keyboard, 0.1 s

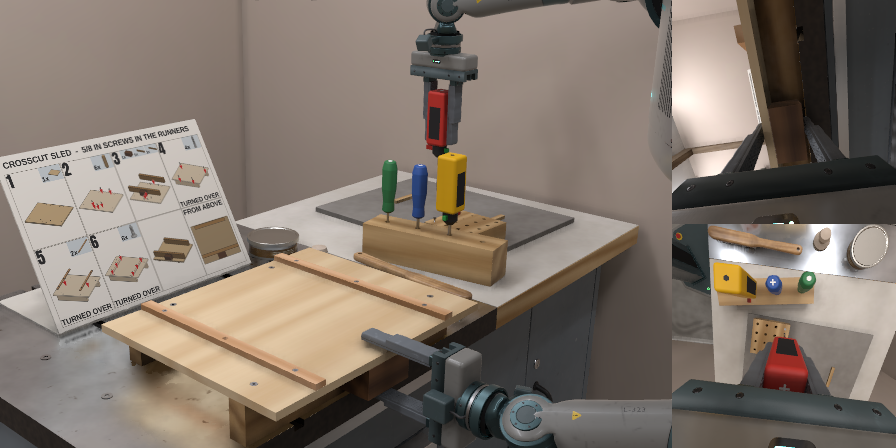R 214 397 1712, 1 100 1, -74 1 68, 42. L 57 581 1103, -73 0 68, 0 100 0, 70. Base. Camera 624, 0 32 95, 100 -1 0

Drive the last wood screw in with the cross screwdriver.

R> f5 x10
